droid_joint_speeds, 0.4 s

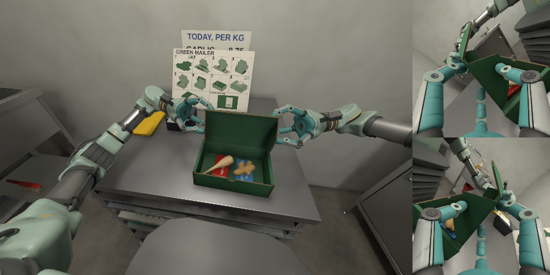R joints 97 42 -113 75 -19 95 126, 496 -107 1015, -35 93 -6, 92 36 16, 60, tips 0 -38 146, 33 20 146, -32 19 146. L joints 61 34 -42 76 -71 106 158, 497 91 1015, -36 -93 -6, -92 36 -16, 60, tips 0 38 147, 33 -19 147, -33 -19 147. Torso joints 258. Base. Head 11 41. Camera 109 17 1301, 73 15 -66, 20 -98 0

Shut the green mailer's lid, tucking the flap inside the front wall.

[0.05, 0.14, 0.06, 0.33, -0.21, -0.36, -0.36, 0.58, 0.000, 0.000, 0.000, -0.001, -0.003, 0.000, 0.000, 0.000, 0.000, -0.06, 0.11, -0.01, 0.31, -0.16, -0.10, -0.47, 0.58, 0.000, 0.000, 0.000, 0.000, 0.000, 0.000, 0.000, 0.000, 0.000, 0.001, 0.000, 0.000, 0.000, 0.00, 0.00]
